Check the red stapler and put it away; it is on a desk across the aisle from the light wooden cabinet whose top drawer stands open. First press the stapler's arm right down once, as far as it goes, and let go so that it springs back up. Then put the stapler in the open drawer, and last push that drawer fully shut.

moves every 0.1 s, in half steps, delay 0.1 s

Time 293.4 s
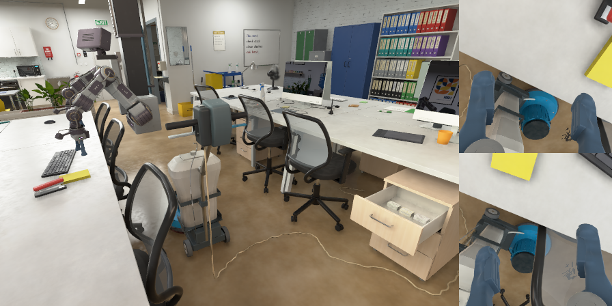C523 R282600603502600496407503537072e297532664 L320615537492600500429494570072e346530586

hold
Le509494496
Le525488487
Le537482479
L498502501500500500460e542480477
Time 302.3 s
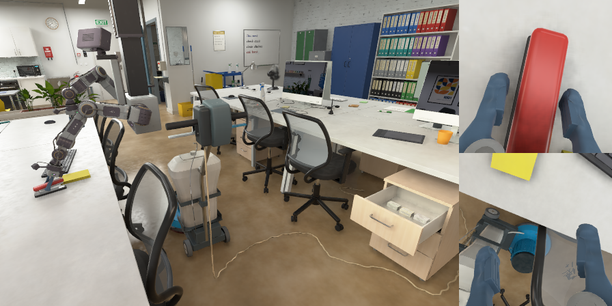C523 R282600603502600496407503537072e297532664 L264661534460585467437499577043e322568571

L500498500500500500466
hold
hold
hold
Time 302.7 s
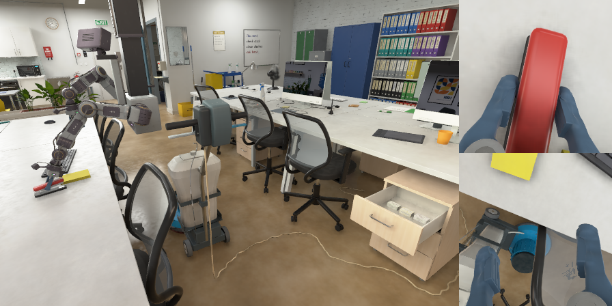C523 R282600603502600496407503537072e297532664 L264661534460586468437499577031e322567571

hold
hold
L500474500
L500446500
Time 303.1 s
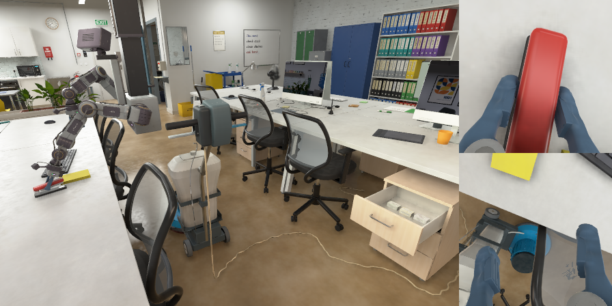C523 R282600603502600496407503537072e297532664 L264661534460586467437499577031e322567571

L502412499
L508388499
L527382492500494500500
L551388486499488498500e553406511
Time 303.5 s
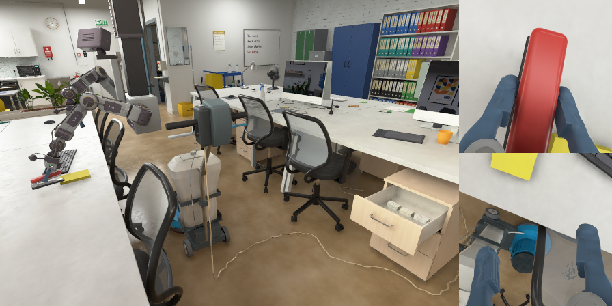C523 R282600603502600496407503537072e297532664 L265647534459585467437499577031e325558573

L578404478499476498500e559412508
L597420471501466497500e561420509
L612436467502460499500
L620446465502458499500
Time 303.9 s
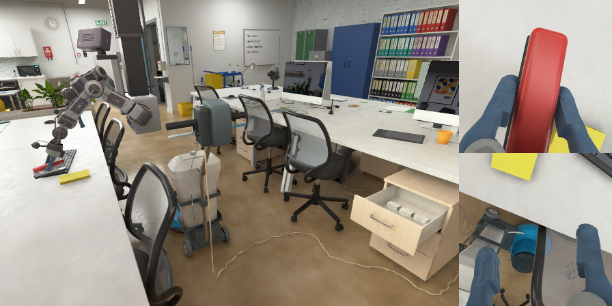C523 R282600603502600496407503537072e297532664 L277631531464585462427500568031e333544575

L627452464500458500500
L628452464499460498500
L628454464501460497500
L628454464501458497500
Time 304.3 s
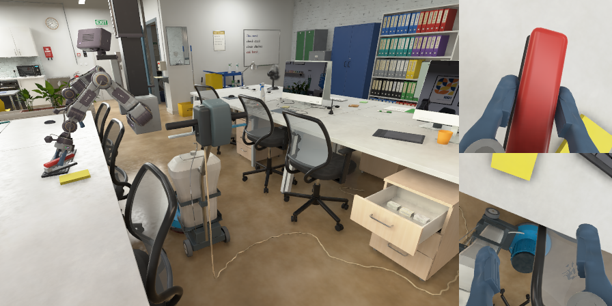C523 R282600603502600496407503537072e297532664 L297623525473585455414499551031e344534577

L627454464502458499500
L621456467500460500500
L604464473500466500500
L580472479501474497500
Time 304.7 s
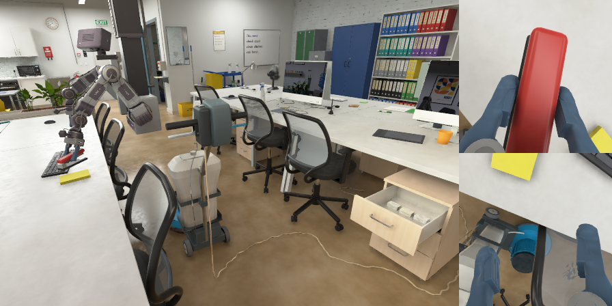C523 R282600603502600496407503537072e297532664 L316616520484585451405499530031e354527579

L549482487
L525490493
L510496498500496500500
hold
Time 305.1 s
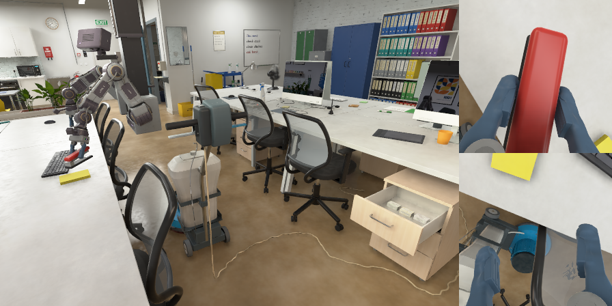C523 R282600603502600496407503537072e297532664 L324613518489586450402500522031e359524580

hold
hold
R500498500 L500498500
R500492500e500492500 L500492500e505490496
R500482500e500480500 L500480500e505480496
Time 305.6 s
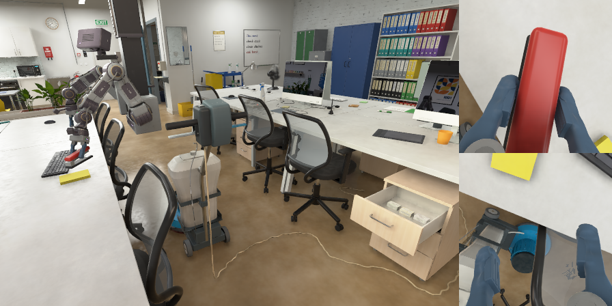C523 R282600603502600496407503537072e297532664 L325613518489586450402500521031e360524580

R500470500e500468500 L500468500e503468497
R499458498e500458500 L500456500e502456499
R500446500e500450500 L500446500e501448502
R500436500e504444500 L500436500e504442505
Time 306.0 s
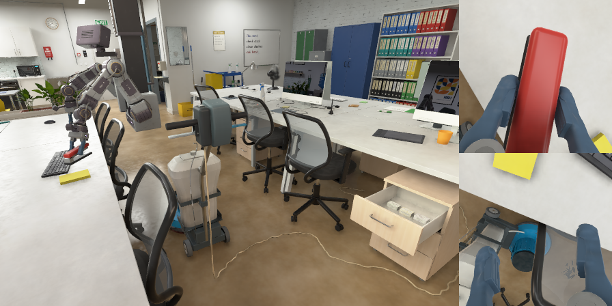C523 R282595603502600496407503537072e297528664 L325608518489586450402500521031e360520580

R500436500e504442500 L499434498e504442505
R500436500e504442500 L500436500e504442505
R500440500e502444499 L500440500e502444504
R500444500e500446500 L500444500e500444500
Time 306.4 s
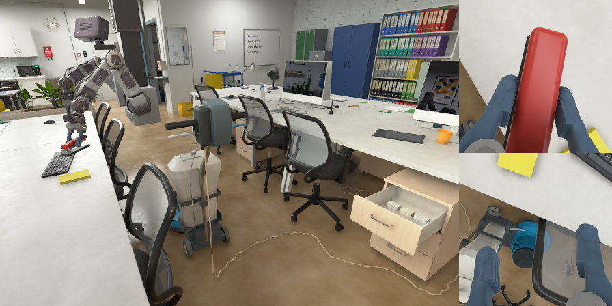C523 R282585603502600496407503537072e298519664 L325597518489586450402500521031e361511580

R500446500e500446500 L500446500e500444500
R499444498e500444500 L500444500e500444500
R500446500e500444500 L500444500e500444500
R500444500e500444500 L500442500e501444502
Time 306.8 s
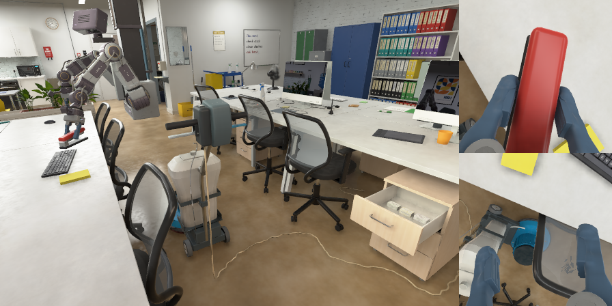C523 R282575603502600496407503537072e298510664 L325588518489586450402500521031e361502580

R500446500e500446500 L500444500e500444500
R500444500e500444500 L500442500e501444502
R500446500e500444500 L500444500e500444500
R500444500e500444500 L500444500e500444500
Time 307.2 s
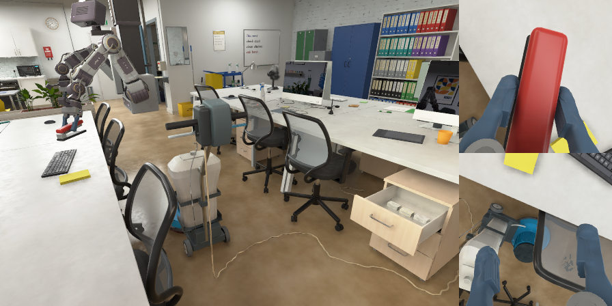C523 R282566603502600496407503537072e298501664 L325579518489586450402500521031e361493580

R500444500e500444500 L500444500e500444500
R499446498e499446498 L500446500e499444498
R499444498e500444500 L500442500e500444500
R500444500e500444500 L500444500e500444500
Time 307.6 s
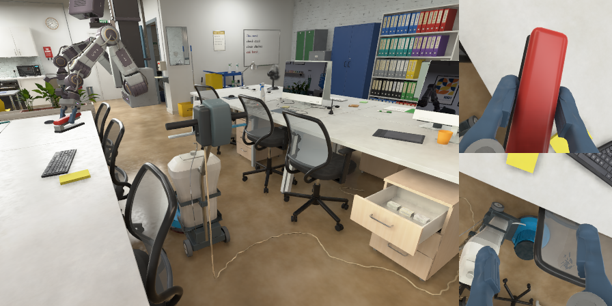C523 R282558603502600496407503537072e298492664 L325571518489586450402500521031e361484580

R500442500e500444500 L500442500e501444502
R500444500e500444500 L500444500e500444500
R500444500e500444500 L500444500e500444500
R500446500e500444500 L500444500e500444500
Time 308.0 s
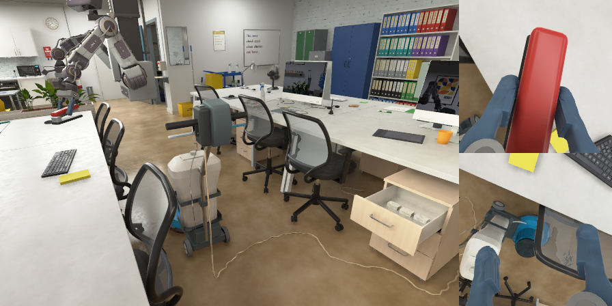C523 R282548603502600496407503537072e298483664 L325561518489586450402500521031e361475580

R500446500e500446500 L500446500e500444500
R500452500e497448499 L500450500e497446497
R500460500e493452499 L500460500e493450494
R500472500e495464498 L500470500e493464494
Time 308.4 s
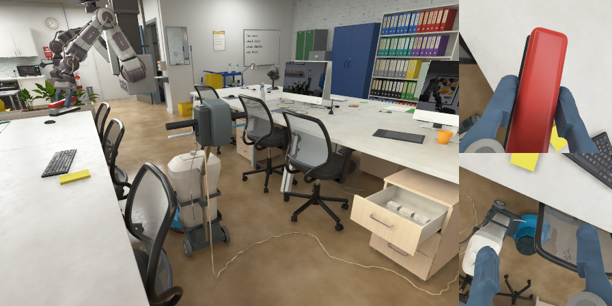C523 R282540603502600496407503537072e298474664 L325553518489586450402500521031e361466580

hold
hold
hold
hold
B499501501
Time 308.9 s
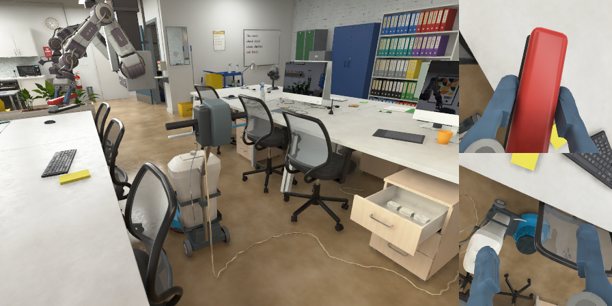C523 R282538603502600496407503537072e297470664 L325551518489586450402500521031e360461579

B498502506
B496504512
B494507519
B491510525
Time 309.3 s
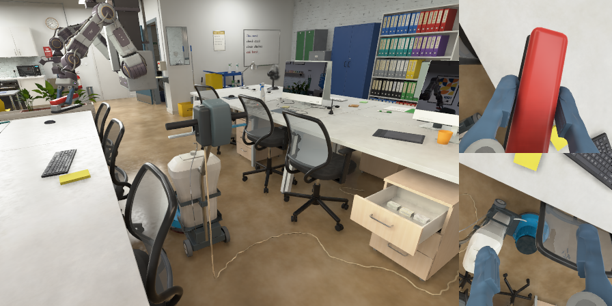C523 R284537600502600496406503534072e298469662 L330550516490586449402500519031e362461579

B489512532
B487513538
B485515543
B483517549
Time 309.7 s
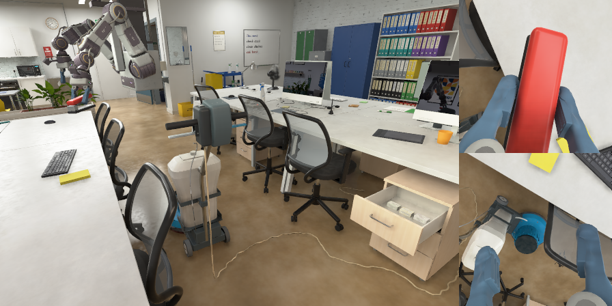C523 R297537590502600497403503524072e303469654 L350550511495586449400500509031e375461577

B481519554
B479521559
B477523563
B476524567
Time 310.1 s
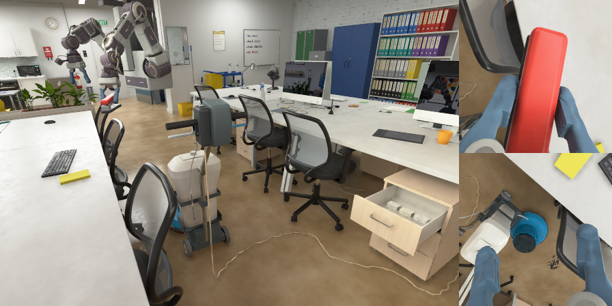C523 R319537577503600497400503508072e314469642 L385550509504586449400500492031e398461578

B474525571
B473525575
B472526577
B471527579
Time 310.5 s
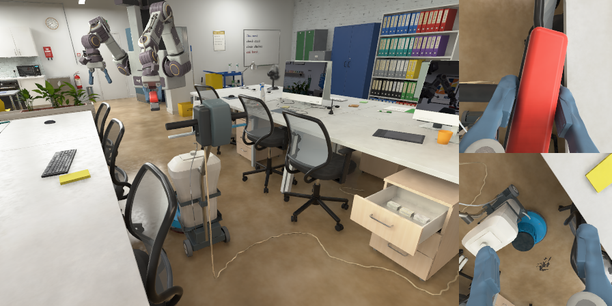C523 R351537566503600498401503486072e332469628 L431550514515586451405500470031e427461584

B470528582
B470529583
B470529584
B470529584
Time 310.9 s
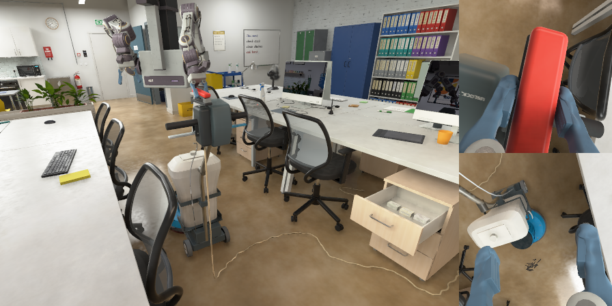C523 R389537563504600499408503461072e355469618 L479550532527586456415500447031e458461598

B469529584
B469529583
B470528583
B471528581
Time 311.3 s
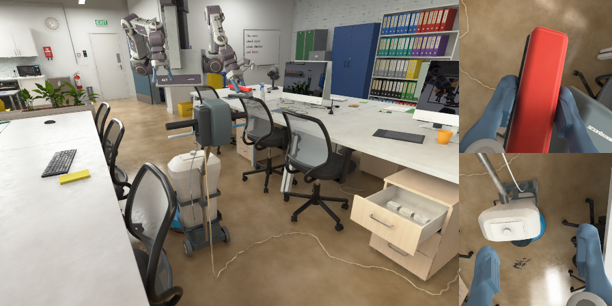C523 R428537569504600500421503439072e381469614 L523550562537586464431500427031e485461621

B472527578
B473526576
B474525573
R500500500 B475524569
